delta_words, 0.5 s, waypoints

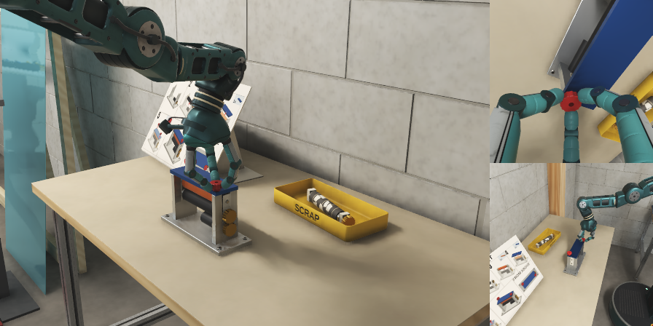R -60 403 1031, 15 98 10, 78 -18 60, 22, tips 0 -19 151, 16 9 152, -17 10 152. Base. Camera 552, 0 33 94, 100 0 0

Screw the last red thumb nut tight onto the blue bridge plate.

R right 1 near 1 cw 68 close 15t500506497i490494495m508495496 B500500500
